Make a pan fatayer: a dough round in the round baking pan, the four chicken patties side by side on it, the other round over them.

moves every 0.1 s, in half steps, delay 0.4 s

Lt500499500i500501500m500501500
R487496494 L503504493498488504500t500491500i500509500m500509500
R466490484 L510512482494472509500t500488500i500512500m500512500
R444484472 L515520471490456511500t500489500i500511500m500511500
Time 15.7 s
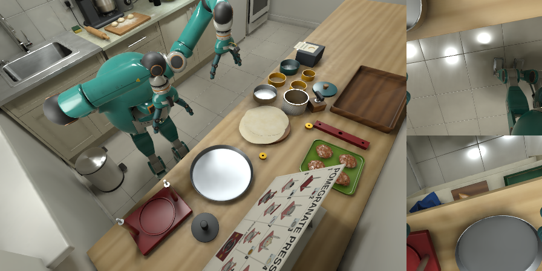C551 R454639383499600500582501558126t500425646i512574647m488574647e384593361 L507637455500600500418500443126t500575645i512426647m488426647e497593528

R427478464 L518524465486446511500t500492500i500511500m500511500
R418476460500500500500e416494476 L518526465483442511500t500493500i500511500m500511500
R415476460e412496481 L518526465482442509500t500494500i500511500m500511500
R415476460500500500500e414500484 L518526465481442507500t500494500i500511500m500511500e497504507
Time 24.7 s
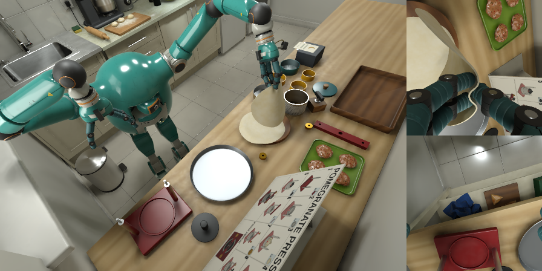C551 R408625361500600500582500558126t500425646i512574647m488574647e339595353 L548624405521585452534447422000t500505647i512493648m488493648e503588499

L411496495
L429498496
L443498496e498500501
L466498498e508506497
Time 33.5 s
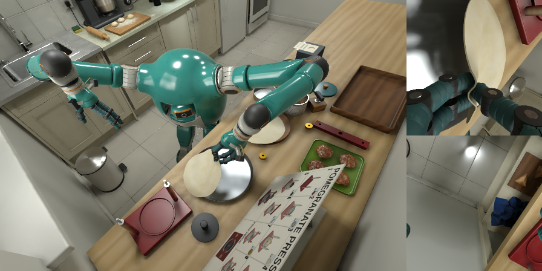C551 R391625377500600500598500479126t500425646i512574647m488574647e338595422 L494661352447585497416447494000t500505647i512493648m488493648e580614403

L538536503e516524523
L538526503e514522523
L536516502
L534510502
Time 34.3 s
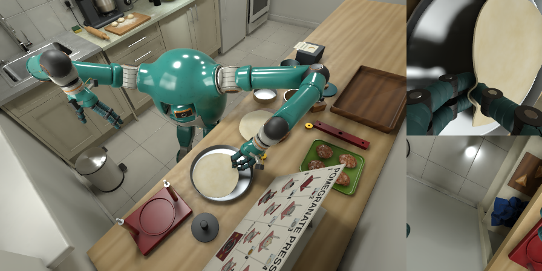C551 R391625377500600500598500479126t500425646i512574647m488574647e338595422 L510677353447585496416447494000t500505647i512493648m488493648e588628412

hold
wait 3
L500490500
L502480500t500501499i500499499m500498499
L508474499t500520500i500482500m500482500
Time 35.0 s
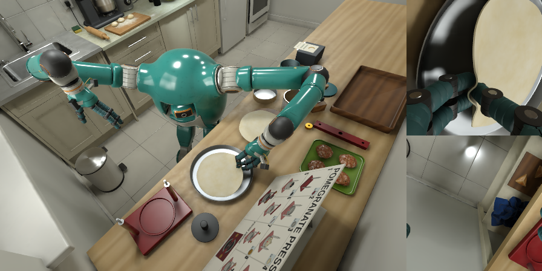C551 R391625377500600500598500479126t500425646i512574647m488574647e338595422 L514677353447585496415447494000t500505647i512493648m488493648e590631415

L518468501t500529499i500476499m500475499
L526460502500494498500t500531499i500471499m500471499
L532452502501486494500t500520499
L534440502502474490500
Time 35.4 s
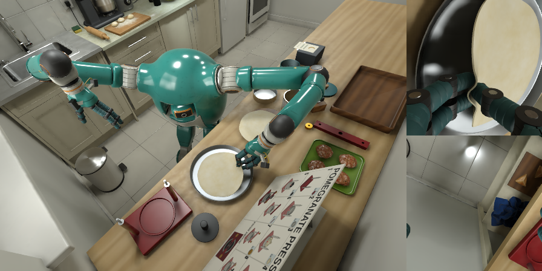C551 R391625377500600500598500479126t500425646i512574647m488574647e338595422 L514675354447585496415447494000t500506646i512492648m488492647e590631415

L538432503502464486500
L557440500505454483500
L578456497507446481500
L594476498509444481500
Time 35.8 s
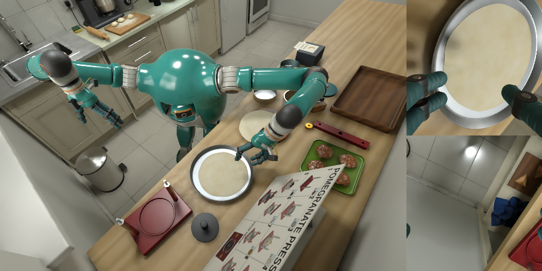C551 R391625377500600500598500479126t500425646i512574647m488574647e338595422 L520665354450586493415449488058t500538646i512463647m488463647e590634417

L604492498511446484500e506504523
L606500496513446484500
L607502494515446484500
L605502494515446486500
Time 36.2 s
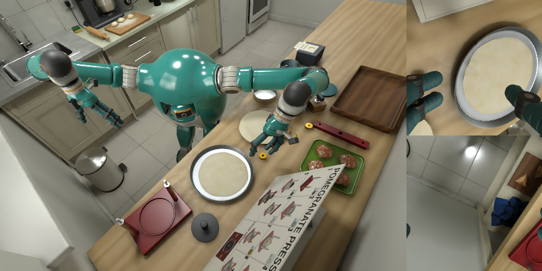C551 R390625377500600500598500479126t500425646i512574647m488574647e338595422 L535654354466592481420461455063t500540646i512461647m488460646e591635419

L605506494517444487500e500482510
L598520495518444489500e500476512
L590540495520444491500e499480506
L576564495519444493500
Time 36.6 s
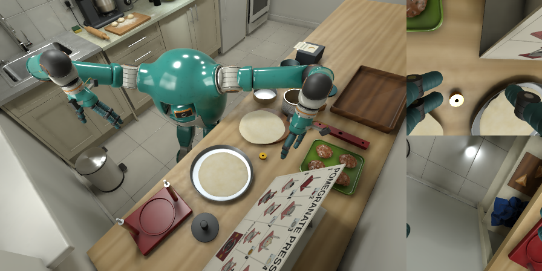C551 R391625377500600500598500479126t500425646i512574647m488574647e338595422 L558654353484597480441474423063t500540646i512460647m488460646e592635423

L558578496517446493500
L541570497515456495500
L529552499511470498500
L516528499504484499500
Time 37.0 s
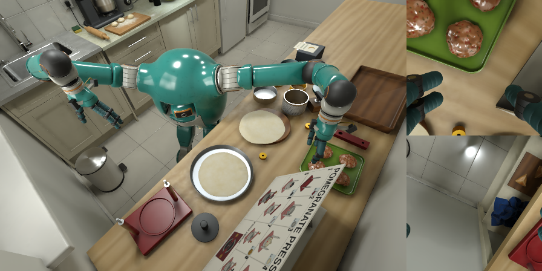C551 R391625377500600500598500479126t500425646i512574647m488574647e338594422 L579660352496599490477490403063t500540646i512460647m488460646e592632425

hold
L500500500500500500500
hold
L498502500
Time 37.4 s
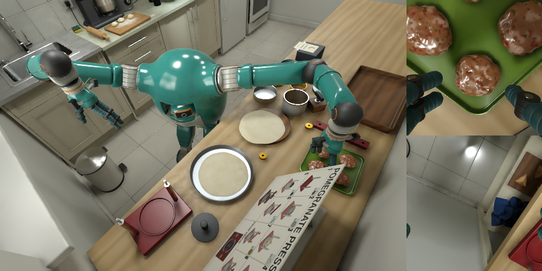C551 R391625377500600500598500479126t500425646i512574647m488574647e338594422 L587673352500600500506500400063t500540646i512460647m488460646e592631424

L498516498
L499530496
L499536494
L497534493
L497520495
hold
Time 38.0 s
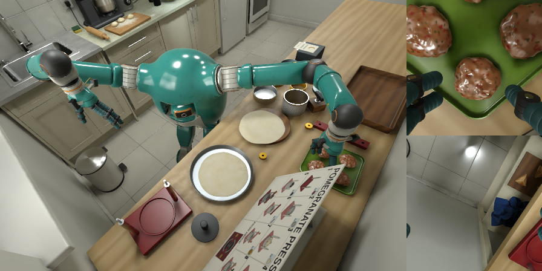C551 R391625377500600500598500479126t500425646i512574647m488574647e338594422 L587675351500600500506500400063t500540646i512460647m488460646e592631424

L500500500
hold
hold
L500504500
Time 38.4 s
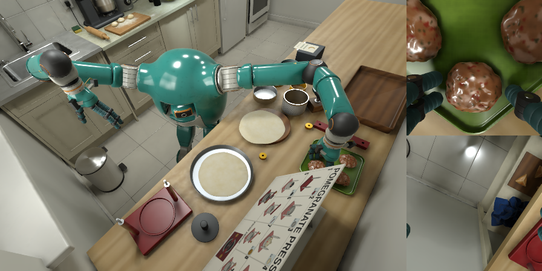C551 R391625377500600500598500479126t500425646i512574647m488574647e338594422 L586681350500600500506500400063t500540646i512460647m488460646e592631424

L500508500
L500512502
L500512502
L500510500
L500500500
hold
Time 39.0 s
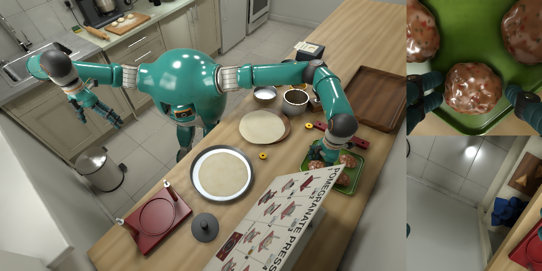C551 R391625377500600500598500479126t500425646i512574647m488574647e338594422 L586682350500600500506500400063t500540646i512460647m488460646e592631424

Lt500500499
hold
hold
hold
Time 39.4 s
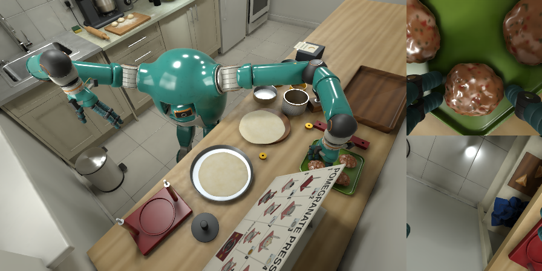C551 R390625377500600500598500479126t500425646i512574647m488574647e338594422 L586683350500600500506500400063t500540646i512460647m488460646e592632424

Lt500492500i500508500m500508500
Lt500488500i500512500m500512500
Lt500488500i500512500m500512500
Lt500489500i500512500m500512500
Lt500498500i500502500m500502500
Lt500497499i500503499m500502499
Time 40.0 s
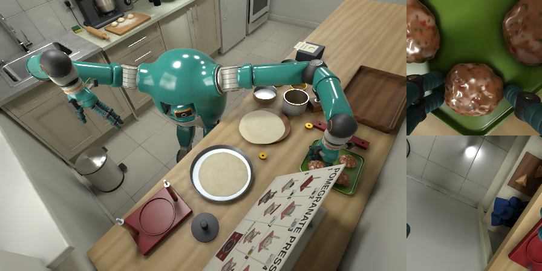C551 R391625377500600500598500479126t500425646i512574647m488574647e338594422 L586683350500600500506500400056t500537645i512463647m488464646e592632424

Lt500496499i500503499m500502499
hold
Lm500503500
L500496500
L496476501
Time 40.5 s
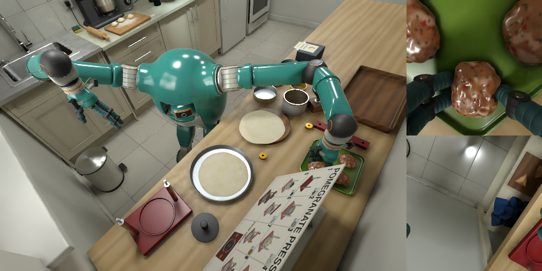C551 R391625377500600500598500479126t500425646i512574647m488574647e338594422 L586683350500600500506500400041t500529645i512472647m488471646e592632424

L487454502
L463442512500498502500
L441442526
L424462542500498500500
L412488552
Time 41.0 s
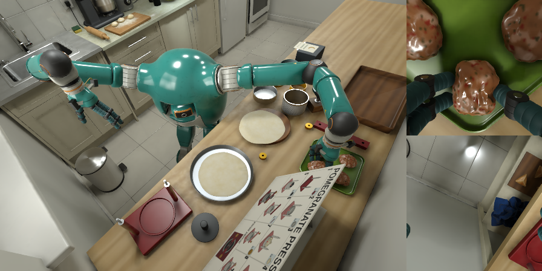C551 R391625377500600500598500479126t500425646i512574647m488574647e338594422 L586679351500600500506500400038t500528645i512473646m488472647e592632424

L406500553502498500500
L403500546502496502500e500496502
L396500535e495482485
L393502522502498502500
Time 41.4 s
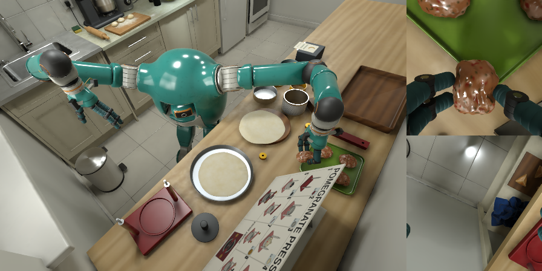C551 R391625377500600500598500479126t500425646i512574647m488574647e338594422 L572670357500600499508499400038t500527645i512473646m488473647e592632425

L391500507502498502500
L391502497
L392500489502498500500
L393500487502496500500m500502500
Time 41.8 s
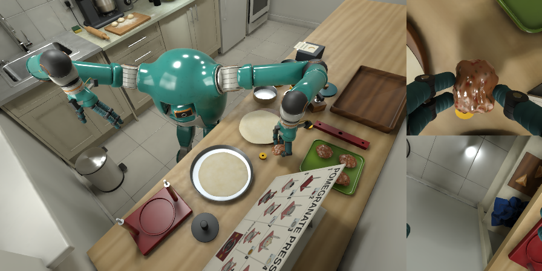C551 R391625377500600500598500479126t500425646i512574647m488574647e338594422 L551670366500600499510499400037t500527645i512473646m488473647e593632426

L393500487
L395502488500498502500
L393500485500498502500i500502500e431448431
L393500485500496502500
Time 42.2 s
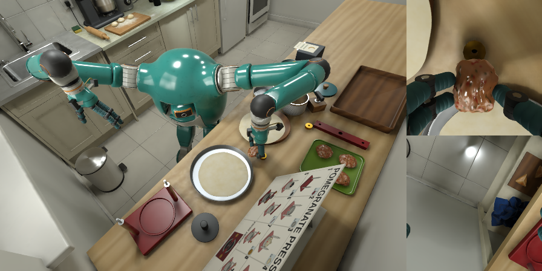C551 R391625377500600500598500479126t500425646i512574647m488574647e338594422 L528670365501600500511500401037t500527645i512473646m488473647e587622412

L395504488
L400508489
L426528493500498502500t500498500
L454546496m500502500
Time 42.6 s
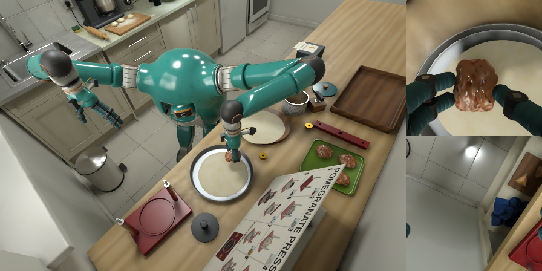C551 R391625377500600500598500479126t500425646i512574647m488574647e338594422 L505670362500600500513500401036t500527645i512474646m488474647e573609397

L480550499
L492540501t500498500i500502500
L498522502t500497500
L500508502m500502499
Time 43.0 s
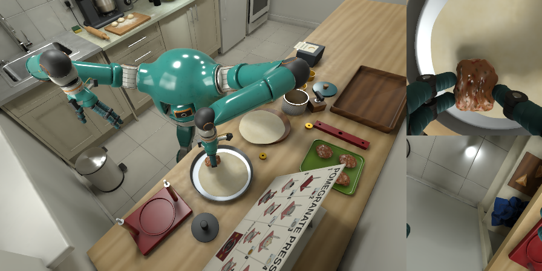C551 R390625377500600500598500479126t500425646i512574647m488574647e338594422 L486674360500600500515500401035t500526645i512474646m488474647e556601385

Lm500503499
Lt500497499i500503499
Li500502500
Lt500502500i500498500m500498500
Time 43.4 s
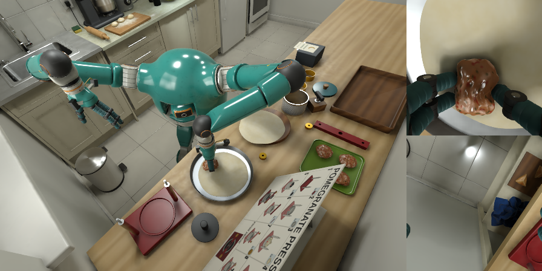C551 R391625377500600500598500479126t500425646i512574647m488574647e338594422 L484681360499600500515500401034t500526646i512475647m488474647e552602382

Lt500510500i500490500m500490500
Lt500515500i500486500m500486500
Lt500513500i500487500m500488500
Li500492500
Lt500503500
hold
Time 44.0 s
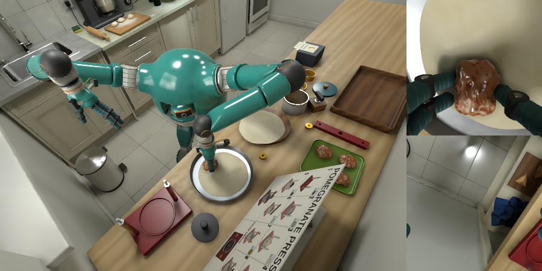C551 R391625377500600500598500479126t500425646i512574647m488574647e338594422 L484681360499600500515500401043t500531646i512470647m488470646e552602382

L500496498
L504474499e507500505
L513452498e518500513
L538444503
L568448508
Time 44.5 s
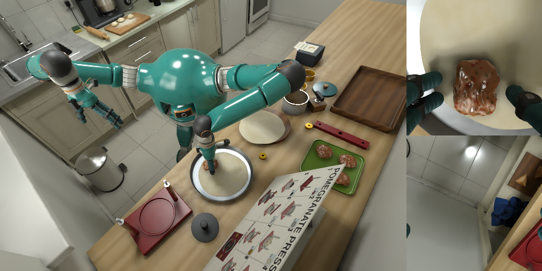C551 R391625377500600500598500479126t500425646i512574647m488574647e338594422 L484681360499600500515500401063t500541645i512460647m488461646e552602382

L590466520
L598488531
L601498536
L601500536
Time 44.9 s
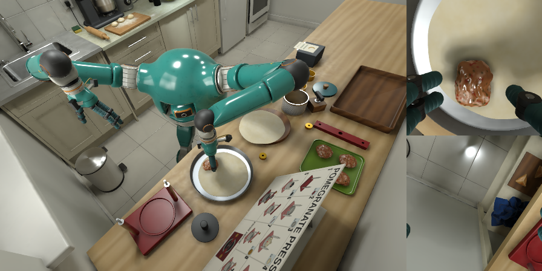C551 R390625377500600500598500479126t500425646i512574647m488574647e338594422 L488673360499600500515500401063t500541645i512460647m488461646e557602385

L602500532
L603500528
L604500518e549566578
L606500508e536556573
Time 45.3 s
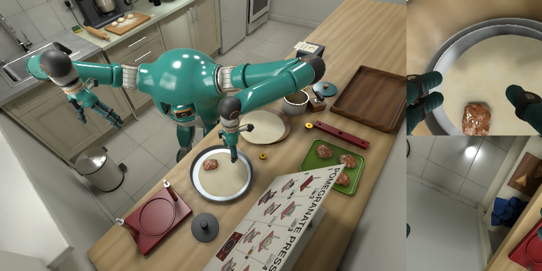C551 R391625377500600500598500479126t500425646i512574647m488574647e338594422 L508669366499600500515500401063t500541645i512460647m488461646e575610399

L609498495
L607500482
L603500469e510512538
L601500459498500498500e504494525
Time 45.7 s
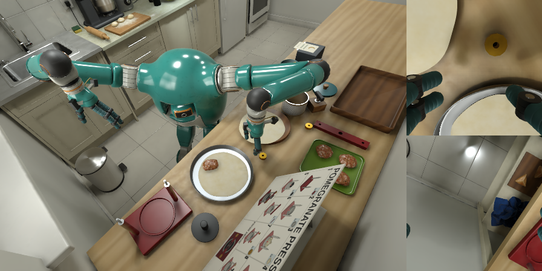C551 R391625377500600500598500479126t500425646i512574647m488574647e338594422 L531669372499600500515500401063t500541645i512460647m488461646e589626416

L594500447
L590500437
L587500430
L584500427
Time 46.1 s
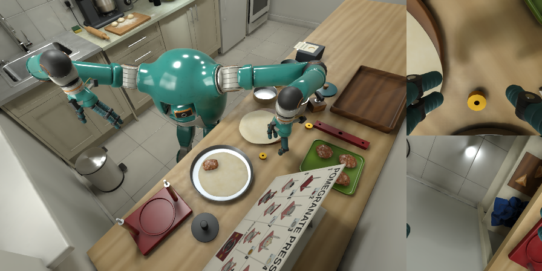C551 R391625377500600500598500479126t500425646i512574647m488574647e338594422 L553669369499600500515501401063t500541645i512460647m488461646e593634427

L582498427
L584500427
L587506434
L587514446497500495500
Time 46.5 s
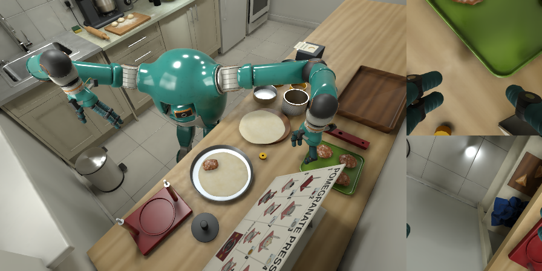C551 R391625377500600500598500479126t500425646i512574647m488574647e338594422 L573669357499600501515501401063t500541645i512460647m488461646e592631425

L571520466
L552520481
L530512489
hold
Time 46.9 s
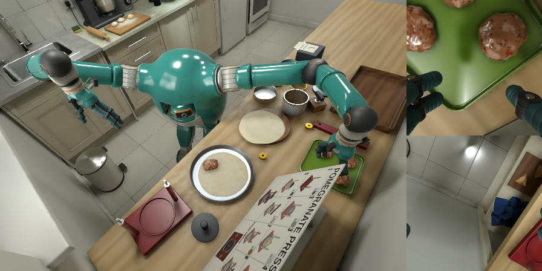C551 R391625377500600500598500479126t500425646i512574647m488574647e338594422 L591670343498600501515501401063t500541645i512460647m488461646e588625415

hold
hold
hold
hold
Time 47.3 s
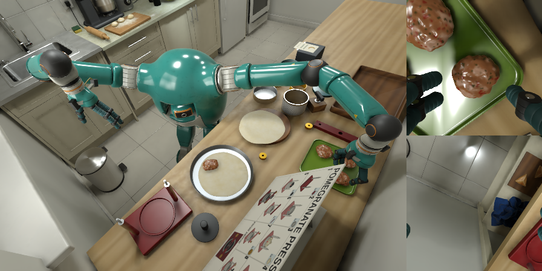C551 R391625377500600500598500479126t500425646i512574647m488574647e338594422 L603674338499600500515500401063t500541645i512460647m488461646e586622410

hold
Le496490499
hold
L498502500
Le498492500
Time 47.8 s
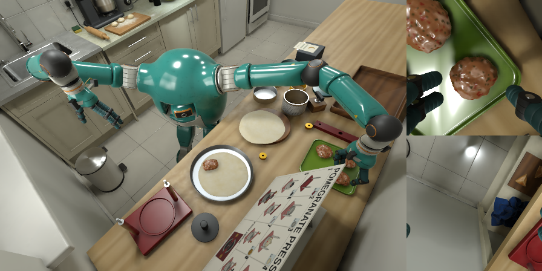C551 R391625377500600500598500479126t500425646i512574647m488574647e338594422 L603674338500600500515500401063t500541645i512460647m488461646e586622410

hold
hold
hold
hold
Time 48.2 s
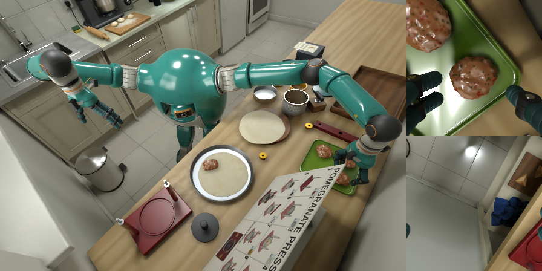C551 R391625377500600500598500479126t500425646i512574647m488574647e338595422 L603674338500600500515500401063t500541645i512460647m488461646e585621410

L500524502
L498544502
L498546500
L498534500
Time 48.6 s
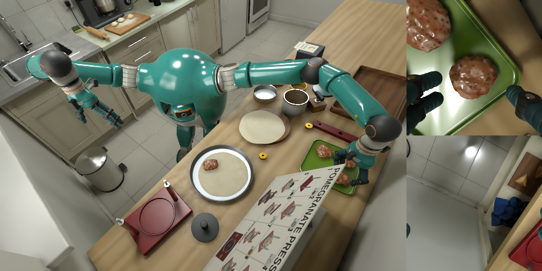C551 R391625377500600500598500479126t500425646i512574647m488574647e338594422 L603673338500600500515500401063t500541645i512460647m488461646e585620410

L500520500
hold
hold
Lm500499500
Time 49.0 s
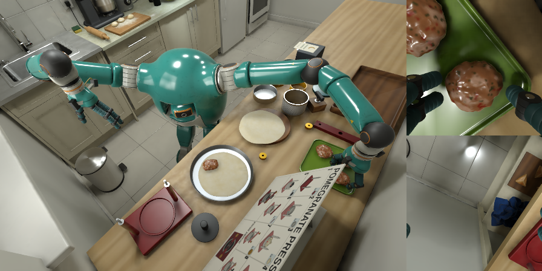C551 R391625377500600500598500479126t500425646i512574647m488574647e338594422 L603681338500600500515500401063t500541645i512460647m488461646e585620410

Lt500496500i500504500m500504500
Lt500488500i500512500m500512500
L500500500t500488500
Lt500488500i500512500m500512500
Lt500498500i500502500m500501500
Lt500496499i500503499m500503499
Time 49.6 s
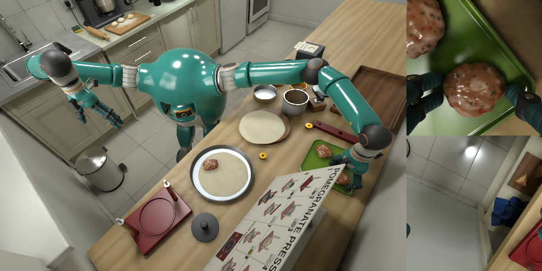C551 R390625377500600500598500479126t500425646i512574647m488574647e338594422 L602683338500600500515500401060t500539646i512461647m488462646e585620410

Lt500496499
Li500503500m500504500
Li500503500
hold
hold
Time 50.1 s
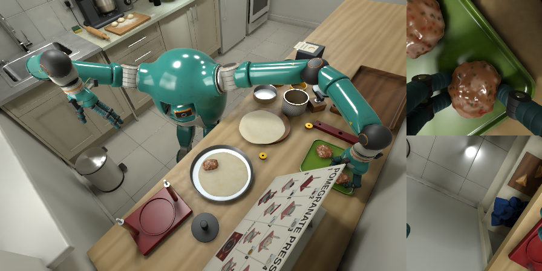C551 R391625377500600500598500479126t500425646i512574647m488574647e338594422 L602683338500600500515500401042t500530646i512471646m488471646e585620410

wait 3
L500498500t500497499
L494478499
L486454502
L467442515
L448442532
L434464551502500502500
L426488566
